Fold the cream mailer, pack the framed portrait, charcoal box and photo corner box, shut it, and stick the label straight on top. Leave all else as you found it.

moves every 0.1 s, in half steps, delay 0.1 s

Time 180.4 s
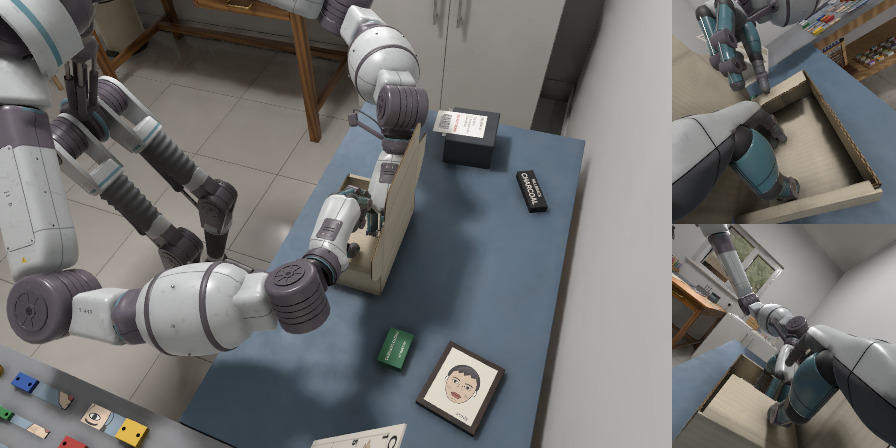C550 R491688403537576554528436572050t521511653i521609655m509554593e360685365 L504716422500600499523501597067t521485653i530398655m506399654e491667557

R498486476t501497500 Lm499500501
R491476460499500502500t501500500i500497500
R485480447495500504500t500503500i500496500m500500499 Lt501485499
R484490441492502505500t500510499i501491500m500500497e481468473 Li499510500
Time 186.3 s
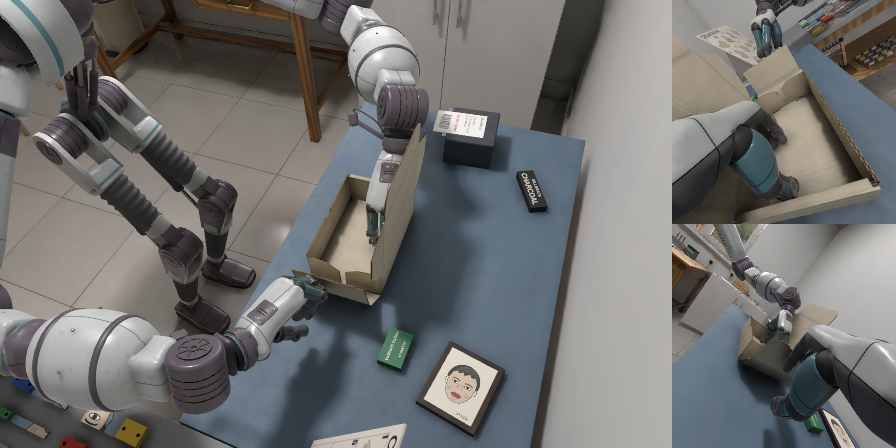C550 R468702365542585532552448568030t521523653i522593654m509554593e327674356 L504716422500600499523501597063t521484653i530400654m506400654e491667557

R540498547512474491500
R540498547511474493500e568526515
R540500547511474493500e571520514
R538504546510476494500 Lm500498500
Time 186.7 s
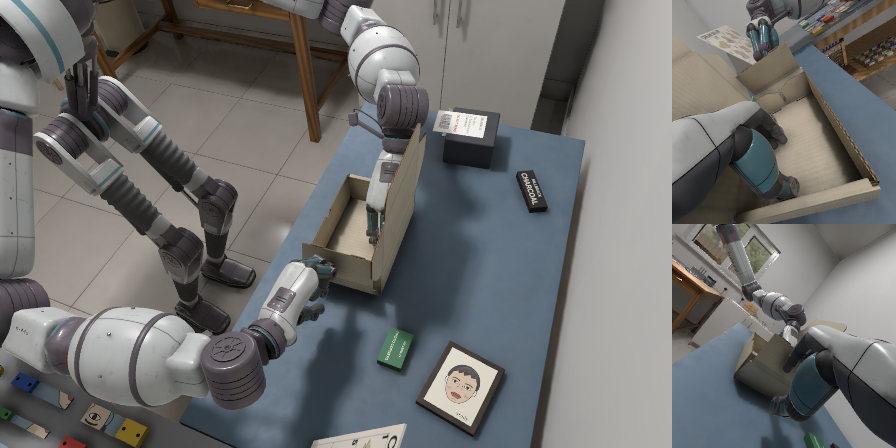C550 R474700376541579546536440571030t521523653i522593654m509554593e339681359 L504716422500600499523501597063t521484653i530400655m506400655e491667557

R538508550509478496500 Lt501490499i500498500
R534510553503486499500
R529512557491494507500
R521512547486500508500 Lt501490500
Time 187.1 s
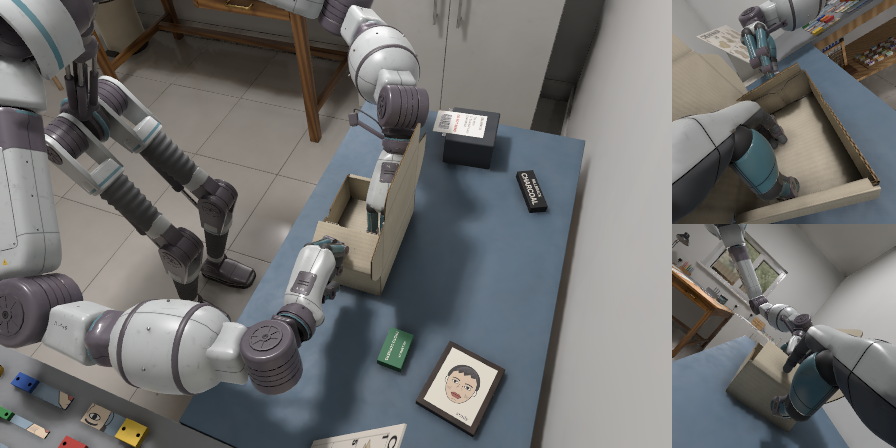C550 R480700387536576554525436573029t521523653i522592654m509554593e351685363 L504716422500600499523501597064t522484653i530400654m506399654e491667557

R515510525i499501501
Ri499501501
Lm500499501
R505508496 Li500498501
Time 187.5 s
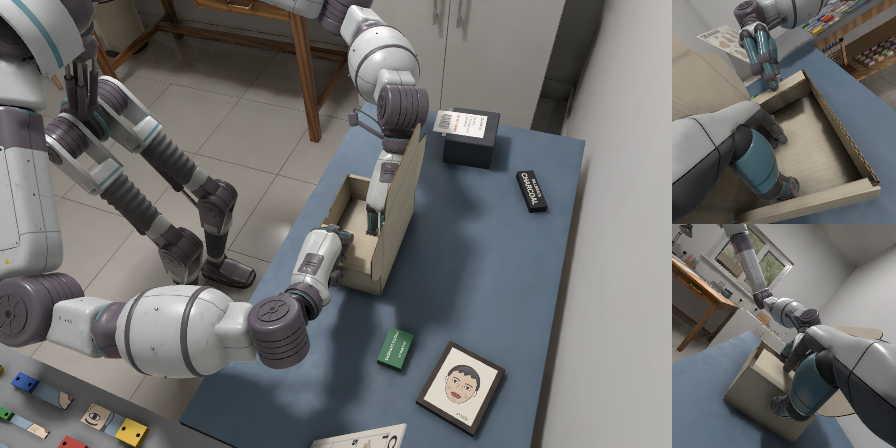C550 R482701392534580550527441576030t521523653i521594655m509554593e352685363 L504716422500600499523501597064t521484653i530400654m506399654e491667557

R506508497499500502500t500501500i500498499
R507508500489502507500i500497499 Li500497501
R510512503477504512500i500496499e500468477
R510512503469504514500i500499500 Lt501491500i500497500
